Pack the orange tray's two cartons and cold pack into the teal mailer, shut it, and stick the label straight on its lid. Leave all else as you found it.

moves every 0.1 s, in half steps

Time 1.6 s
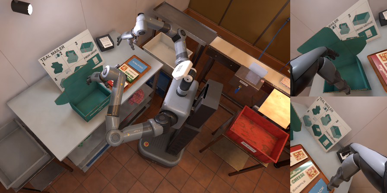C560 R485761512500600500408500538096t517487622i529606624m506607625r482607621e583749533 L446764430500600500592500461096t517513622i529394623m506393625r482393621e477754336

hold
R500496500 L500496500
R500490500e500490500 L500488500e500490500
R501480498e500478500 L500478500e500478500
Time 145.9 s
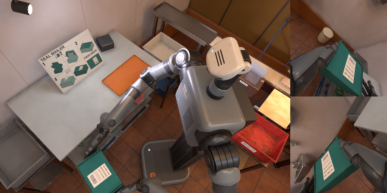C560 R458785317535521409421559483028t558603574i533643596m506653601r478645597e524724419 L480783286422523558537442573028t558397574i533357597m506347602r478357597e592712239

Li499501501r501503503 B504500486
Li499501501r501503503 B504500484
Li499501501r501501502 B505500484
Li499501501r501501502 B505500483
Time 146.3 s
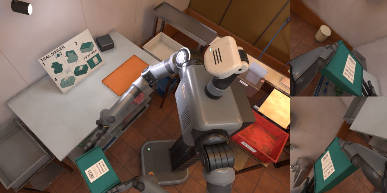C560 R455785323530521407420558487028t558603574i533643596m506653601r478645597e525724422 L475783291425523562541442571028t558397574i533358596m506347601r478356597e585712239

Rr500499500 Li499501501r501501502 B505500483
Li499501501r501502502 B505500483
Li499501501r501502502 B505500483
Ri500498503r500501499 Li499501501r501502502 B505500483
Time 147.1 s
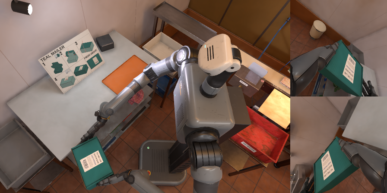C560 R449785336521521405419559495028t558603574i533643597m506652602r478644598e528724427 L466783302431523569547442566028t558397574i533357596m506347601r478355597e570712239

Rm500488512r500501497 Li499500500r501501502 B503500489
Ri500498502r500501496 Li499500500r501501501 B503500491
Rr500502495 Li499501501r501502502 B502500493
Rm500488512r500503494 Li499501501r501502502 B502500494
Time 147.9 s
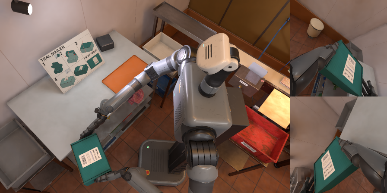C560 R447785340518521404419559498029t558603574i533643596m506654601r478646595e530724430 L463783306434523571550442565028t558397574i533357596m506347601r478356597e564712240

Rr500498502 Li499501501r501503503 B502500494
Li499501502r501502502 B503500491
Ri500496504r500499501 Li499501502r501501502 B503500489
Rr500499502 Li499501502r501501502 B504500487
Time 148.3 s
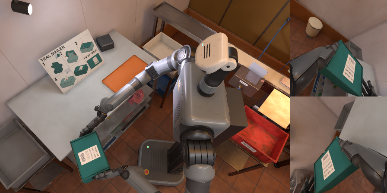C560 R446785344515521403419559500029t558603574i533643596m506653601r478645596e531724431 L461783310436523573551442563028t558397574i533357597m506347601r478356597e561712240

Li499500500r501502503 B504500485
Li499501501r501502503 B505500484
Rr500499501 Li499501501r501502503 B505500484
Li499501501r501502503 B505500484
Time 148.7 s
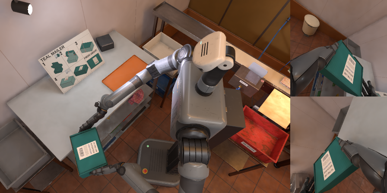C560 R443785351511521403419559504029t558603574i533643596m506653601r478645597e532724433 L457783316439523576554442561028t558397574i533358598m506347602r478356597e554712242

Ri499496504r500499500 Li499500500r501501501 B505500484
Rr500499501 Li499500499r501501501 B505500484
Ri499496505 Li499500499r501501501 B504500485
Rm500487512r500499502 Li499500498r501501501 B503500486
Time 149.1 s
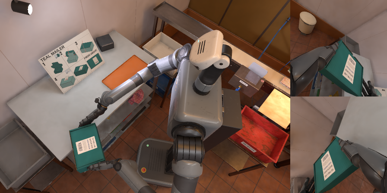C560 R441785358506521402419559508029t558603574i533643596m506653601r478645596e535724436 L453783322443523579557442558027t558397574i533358598m506348602r478357599e546712243

Li499500498r501501500 B503500488
Li499500498r501501500 B503500491
Li499499497m499511511r501500499 B502500493
Li500498495r501500499 B502500496
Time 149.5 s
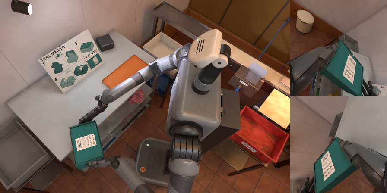C560 R441785362503521402420558510028t558603574i533642597m506653601r478644597e536724437 L452783325445523580559442557027t558397574i533358598m506348602r478357599e542712244

Li500497494r501500498
Li500497494r501500498 B500500499
Ri500497503 Li500499500r501500498 B500500497
Li500502504r501499497 B502500494
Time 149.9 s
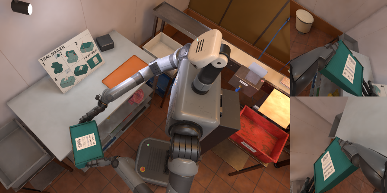C560 R441785362503521402419558510028t558603574i533642597m506653602r478644597e536724437 L451783326446523581559442556029t558397574i534355593m506347601r478356598e541712244

Li500503504r501498496 B503500491
Rr500499500 Lr501498495 B503500488
Lr501497494 B504500486
Rr500500499 Li500501502m499512512r501497493 B504500485
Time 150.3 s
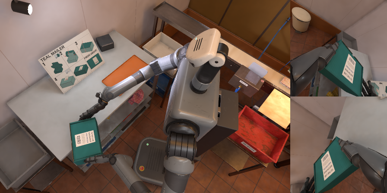C560 R439785368499521402420559513028t558603574i533642597m506652602r478644597e538724439 L449783331449523583561442554029t558397574i533357595m506346601r478354596e536712246

Rr500499500 Li500501502r500496492 B505500484
Lr500496492 B505500484
Ri500498503m499488511r500500501 Lr500498496 B505500483
Rr500500501 Lr500501500 B505500484
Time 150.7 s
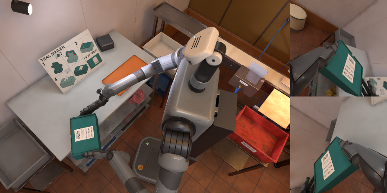C560 R439785375494521402421559517028t558603574i533643597m506653601r478644597e540724441 L446783338453523585564442551029t558397574i533356595m506346600r478353594e529712249

Rm499489511 Lr500501501 B505500484
Ri500497504r500500501 B504500485
Ri499496504 Li500502502r500501500 B503500487
Ri499495505 B503500489
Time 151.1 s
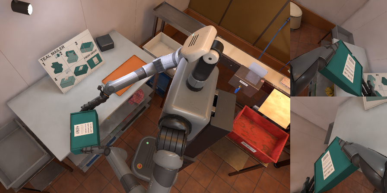C560 R438785381490521403422559521028t558603574i533642597m506653601r478645597e542724443 L444783344457523587566442548029t558397574i533357596m506346600r478355596e522712251

Ri499493507r500499500 Li500502503m499513512 B503500491
Ri500498501r500501498 Lr500501500 B502500493
Ri500499500 Li500503503m499514513r500500499 B501500496
Ri500499499r500501498 Lr500501500
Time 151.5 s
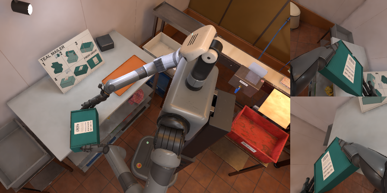C560 R438785384488521403422559522027t558603574i533641599m506652603r478643598e544724444 L443784346458523588567442547028t558397574i533357597m506347601r478356597e519712253

Ri500499499 Li500501501r500500499 B501500499
Ri500499499m499490509 Li500502502r500500498 B501500497
Ri500499498r500502497 Lr500500498 B502500493
Rm499491509 Lr500499497 B503500490
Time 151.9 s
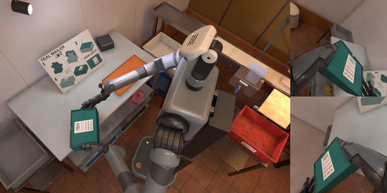C560 R438785386487521403422558523028t558603574i533642597m506652602r478644598e544724444 L442783348459523588567442546028t558397574i533358597m506347601r478356597e518712253

Ri500499498r500502497 Lr500499496 B504500488
Ri500499499r500502497 Lr500498495 B504500487
Ri500500499r500501497 Lr500497494 B504500485
Ri500499501r500501497 Lr500500501 B504500484
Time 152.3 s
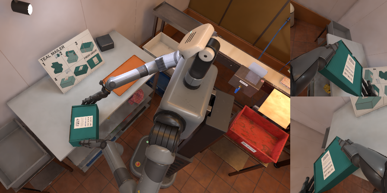C560 R437785392483521404423559526029t558603574i533643593m506654600r478645596e546724446 L440783354463523590569442543028t558397574i533358597m506347601r478353592e512712256

Rr500501497 Lr500501502 B505500483
Ri500499502r500502495 Lr500502504 B505500483
Ri500499503m499488512r500502495 Lr500502503 B505500484
Rr500503494 B505500484
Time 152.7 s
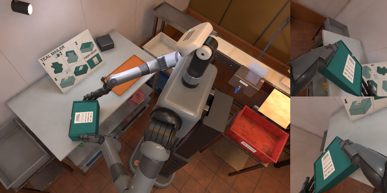C560 R438785399478521405425559530029t558603574i533643594m506654600r478646595e549724448 L439783362468522592571442539028t558397574i533358597m506347601r478355596e506712260

Rr500503493 B504500486
Rm499487513r500503493 B503500487
Ri500498503r500500499 Lm499513513 B503500490
Ri500497504m499486513r500498503 Li500501501 B503500491
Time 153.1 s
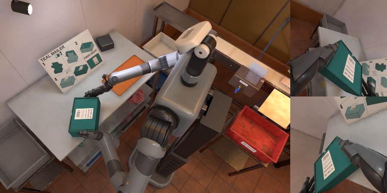C560 R438785404475521406426559533030t558603574i533644594m506654600r478648590e551724449 L438783367471522593573442536028t558397574i533358597m506347601r478355596e500712263

Rr501496507 Lr500501501 B502500494
Ri499497504m499485514r500497505 B501500496
Ri499497504r500498503
Ri499496505 B501500498
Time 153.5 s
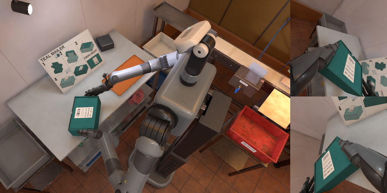C560 R438785406474521406426559534029t558603574i533643596m506653600r478645596e552724449 L437783369472523593573442536028t558397574i533357596m506347601r478355596e499712264

B501500496
Rr500499501 Lr500502502 B502500493
Rm499486514r500499501 B503500490
Lm499514514 B504500488
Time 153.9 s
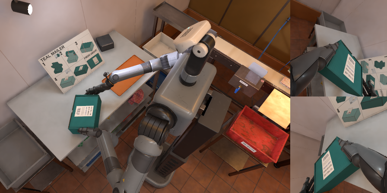C560 R438785409471521407427559535028t558603574i533643597m506653601r478644597e553724450 L437783372474523594574442534028t558397574i533357596m506347601r478356596e496712266

Rr500499501 Li500502502m499514514 B504500486
Rm499486513 Lm499514513 B504500485
Rm499486513r500499501 Lm499513512 B504500484
Rm499486513 Li500502503m499513512r500502502 B505500483
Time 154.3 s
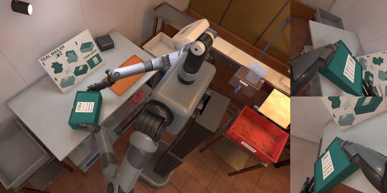C560 R440785416467521408429559539028t558603574i533642597m506652602r478644597e556724451 L436783379479523595575442531028t558397574i533358596m506347601r478356597e491712270

Rr500499501 Lm499514513 B505500483
Ri500498503r500499501 Lm499514513r500502503 B505500484
Rm499487512 Li500502502m499514513r500502503 B505500485
Ri500498502m499487512r500499502 Li500501501m499514513 B504500486
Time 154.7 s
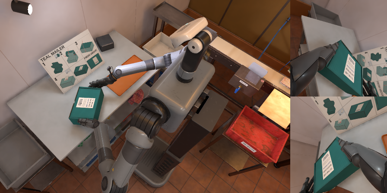C560 R441785424463521410431559542028t558603574i533643597m506653602r478644597e559724453 L436783386483523596577442527028t558397574i533358597m506347602r478356597e485712275

Rm499487512 Li500501501m499514513 B504500487
Ri499497503m499487512r500499501 Lm499514513 B503500489
Ri500499502m499487512r500500501 Lm499514513r500501502 B503500491
Rm499488511 Lm499514513 B502500493
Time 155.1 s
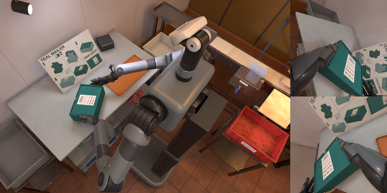C560 R442785428460521411432558545028t558603574i533642598m506652602r478644598e561724454 L436783390486523596578442525028t558397574i533358597m506347602r478356597e481712278

Ri500499501m499488511 Lr500501501
Ri500499500m499488511r500501499 Lm499513513 B500500498
Rm499488512 Lm499513513 B501500497
Lr500501501 B502500494
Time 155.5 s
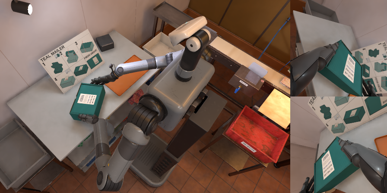C560 R442785429459521411433559545029t558603574i533643595m506654601r478645596e561724454 L436783392487523597578442524028t558397574i533357597m506347601r478355597e479712279

Ri499497502m499487512r500499501 Lm499513513 B503500490
Rm499486513r500499501 Lm499513512r500502501 B504500486
Ri499496503m499486513r500499501 Lm499513512r500502502 B505500484
Ri499496504m499487513r500500499 Lm499513512 B504500485
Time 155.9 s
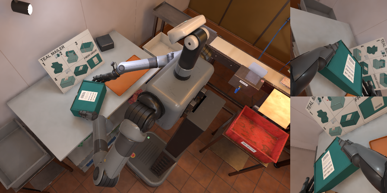C560 R444785435455521413435559548028t558603574i533642595m506653601r478645596e564724455 L436783398491523597579442521028t558397574i533357597m506347601r478356596e475712283

Ri499497504m499487513r500499500 Lm499514512r500503503 B503500487
Rm499487513r500499501 Li500501501r500502502 B503500491
Rm499486513 Lm499513512 B502500495
Ri499496505m499486513r500499502 Lm499514513
